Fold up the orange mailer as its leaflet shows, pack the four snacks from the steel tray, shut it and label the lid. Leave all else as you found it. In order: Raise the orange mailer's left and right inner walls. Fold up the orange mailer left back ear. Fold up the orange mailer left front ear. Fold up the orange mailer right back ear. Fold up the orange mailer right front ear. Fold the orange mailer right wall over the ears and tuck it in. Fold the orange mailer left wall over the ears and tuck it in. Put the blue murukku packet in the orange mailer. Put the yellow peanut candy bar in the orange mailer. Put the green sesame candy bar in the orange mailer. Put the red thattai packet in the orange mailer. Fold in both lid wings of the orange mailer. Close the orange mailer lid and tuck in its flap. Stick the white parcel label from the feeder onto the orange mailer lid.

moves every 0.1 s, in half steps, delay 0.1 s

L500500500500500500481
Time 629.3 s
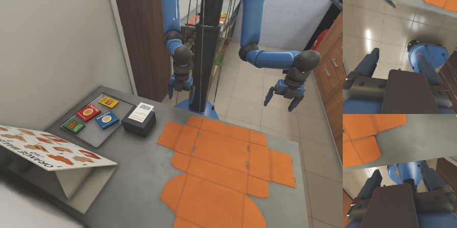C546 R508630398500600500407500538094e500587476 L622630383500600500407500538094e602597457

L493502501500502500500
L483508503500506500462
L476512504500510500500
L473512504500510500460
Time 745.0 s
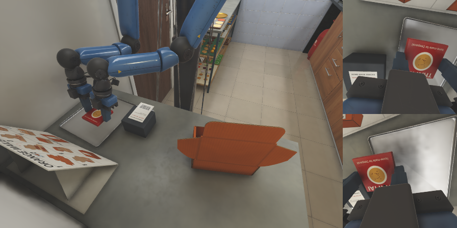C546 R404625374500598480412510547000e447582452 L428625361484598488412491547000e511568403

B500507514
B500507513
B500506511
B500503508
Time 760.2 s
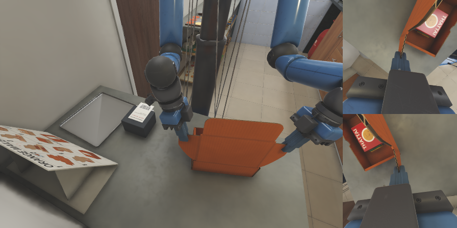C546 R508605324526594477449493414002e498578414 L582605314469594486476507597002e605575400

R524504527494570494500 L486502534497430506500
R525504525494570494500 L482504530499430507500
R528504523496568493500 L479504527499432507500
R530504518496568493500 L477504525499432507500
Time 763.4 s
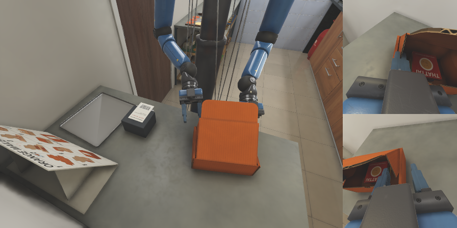C546 R517618351506544411401512499051e488576478 L574624338488535407401496511002e619580459

R483496497507488493511 L500498500
R482494496508486492500
R484496493508484492500
R486496492508484492500
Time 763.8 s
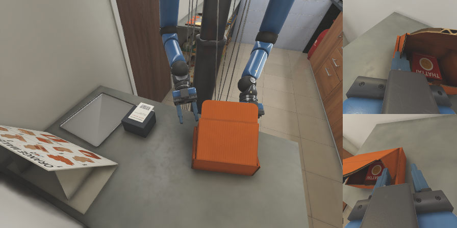C546 R513617350517549415402518491051e497576479 L574624338489534407401496511002e619580459

R486494492508484492500
R484494493508484492500
R483496492511480489510
R477498480518468482500
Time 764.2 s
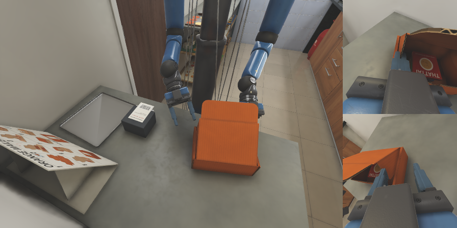C546 R510616348531553421405526480068e505579472 L574624338489535407401496511002e619580459

R476504465524460476508
R486514446525456475500
R496526436525456475507
R503528438525458477500
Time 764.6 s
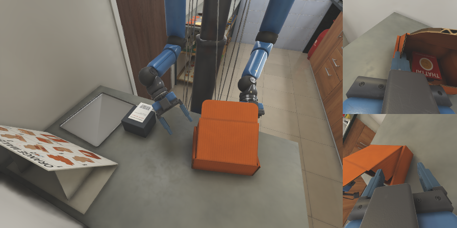C546 R506618339562556444421547460086e498583442 L574624338488535407401496511002e619580459

R506524443524462479507
R506520452518468482500
R506516460514474486500
R506516466514478489500
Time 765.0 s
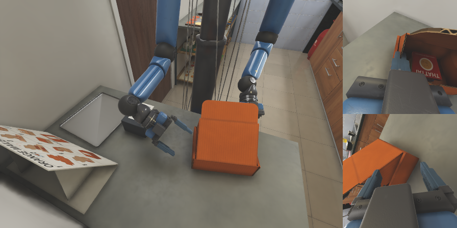C546 R507623327582551473443565450094e487577414 L574624338488535407401496511002e619580459

R507516467514480489500
R532510476510486493500
R566504484
R588502491
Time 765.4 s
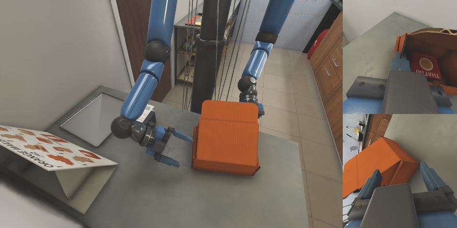C546 R512625321588546488454572448094e485570399 L574624338488535407401496511002e619580459

R592500493499500501500
R590500491
R586500490
R562502497494498500500
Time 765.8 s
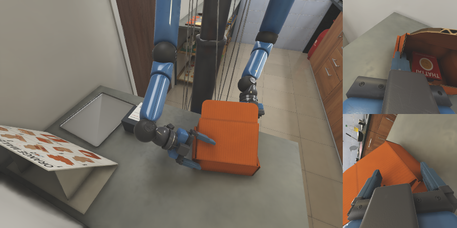C546 R532626319587547488454572448094e493572400 L574624338488534407401496511002e619580459

R531502508489496500500 L500500500499500501523
R509500511490496501500
hold
hold
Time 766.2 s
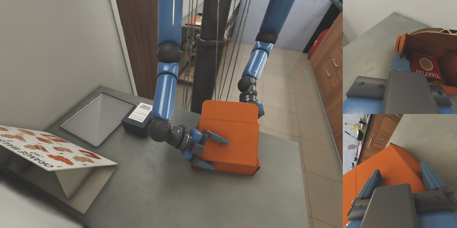C546 R539625319587547487455568443094e495573403 L574625338488534407401496511002e619580459

hold
hold
L500498503
L504484533501502499500
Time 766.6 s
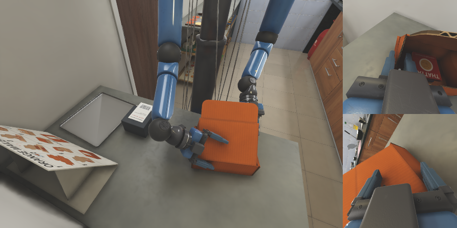C546 R539625319587547487455569443094e495573403 L574624338488534407401496511025e619580459

L509466571506502497489
L503452582514502494500
L493444575527502493481
R500502503 L485438566537504491500
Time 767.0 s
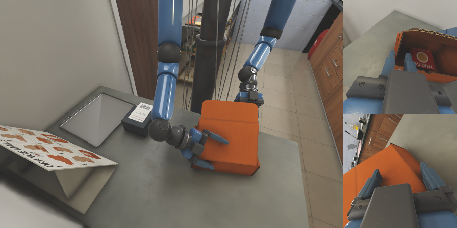C546 R539625319587547487455569443094e495573403 L574616352488542410401498512015e631575467

L473436564542504491492
L453436544535504493500
L429440514521504496500
L417448490511502497500
